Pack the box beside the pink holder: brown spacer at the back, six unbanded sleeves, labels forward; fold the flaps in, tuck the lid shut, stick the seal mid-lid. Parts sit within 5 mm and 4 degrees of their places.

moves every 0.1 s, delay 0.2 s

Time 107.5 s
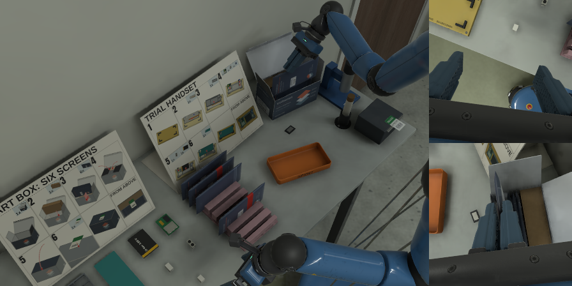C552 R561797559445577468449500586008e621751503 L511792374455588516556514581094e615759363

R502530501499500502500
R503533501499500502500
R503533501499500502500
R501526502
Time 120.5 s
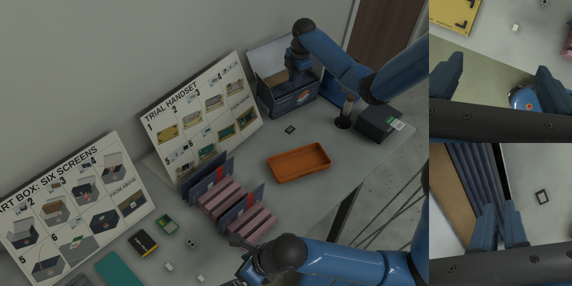C552 R567810559497600497537499407014e614754494 L511792374455588516556514581094e615759363

R468471464492531504500
R464481462490534503500
R462492460489536502500
R462499458488537502500
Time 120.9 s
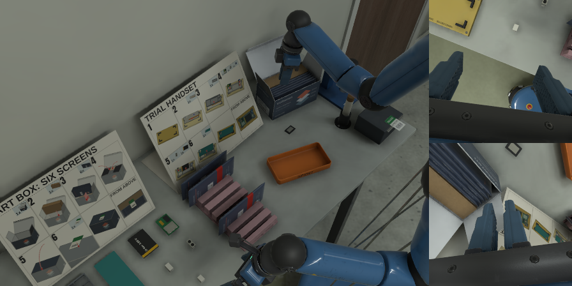C552 R553797543489599490493489401026e612754491 L511792374455588516556514581094e615759363

R462504457487537502500
R461506457486536501500
R461506458485536500500
R461506458484536499500
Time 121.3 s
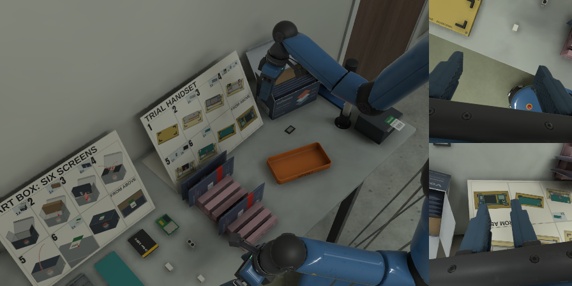C552 R536798525479596481443472423028e609755486 L511792374455588516556514581094e615759363

R461507458483535498500
R461507458482534498500
R462507458482534497500
R462506458481534496500
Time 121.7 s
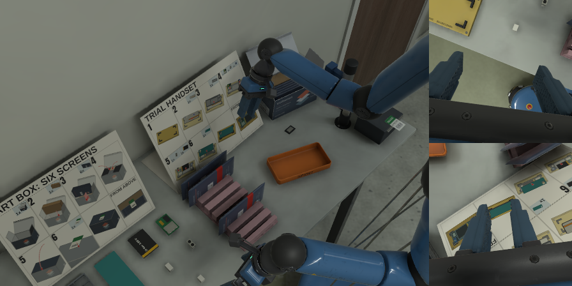C552 R519801507469591471413461470028e605754483 L511792374455588516556514581094e615759363

R462506458480533495500
R461506458479532494500
R461506458478531493500
R462506458478531493500
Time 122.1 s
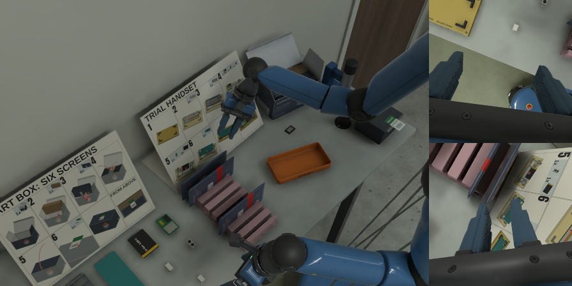C552 R503804489460584463409469527028e599752480 L511792374455588516556514581094e615759363

R462506458477530492500
R464505461478527492500
R478502476486517495500
hold
